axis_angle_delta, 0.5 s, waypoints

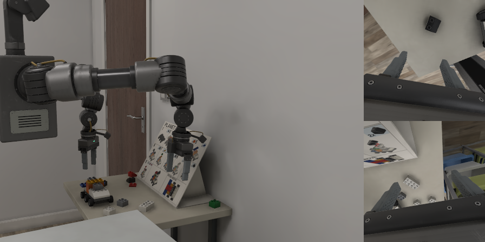R 522 -309 149, -12 1 -99, -8 -100 0, 109. L 368 160 92, 0 0 -100, -74 -67 0, 71. Base. Camera -253 -1456 571, 56 81 -16, 82 -57 1

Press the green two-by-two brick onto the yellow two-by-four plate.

right position: 2.7 -4.5 1.1; rotation: 0.03 0.06 -1.00 35.1
left position: 0.0 0.0 0.0
base: 0.0 0.0 0.0
